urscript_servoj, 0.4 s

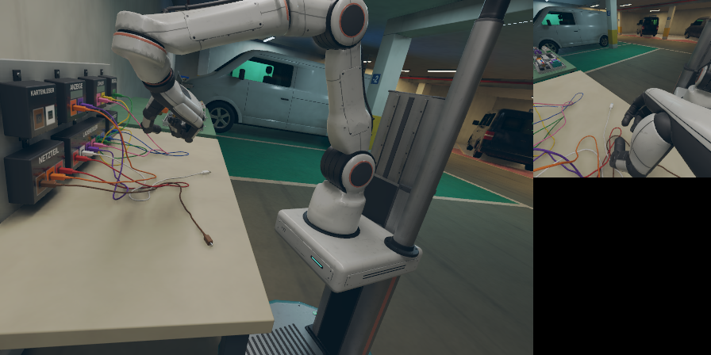R joints 7 16 97 -77 117 138, 502 -246 1029, 15 -52 -84, -97 -24 -3, 15, tips 24 41 155, 25 92 156, 9 62 106, -14 57 94, -30 55 85. Torso joints 448. Base. Camera 647 534 1210, -50 -80 -31, -86 47 18
servoj([0.1180, 0.2860, 1.6863, -1.3462, 2.0423, 2.4114])
rq_move(228)
set_thumb([0.024, 0.041, 0.155])
set_index([0.025, 0.092, 0.156])
set_middle([0.009, 0.062, 0.106])
set_ring([-0.014, 0.057, 0.094])
set_little([-0.030, 0.055, 0.085])
set_torso([0.448])
set_base([0.000, 0.000, 0.0000])

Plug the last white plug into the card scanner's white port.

servoj([0.3787, 0.4252, 1.5863, -1.2829, 2.1780, 2.5277])
set_thumb([0.025, 0.041, 0.155])
set_ring([-0.014, 0.057, 0.093])
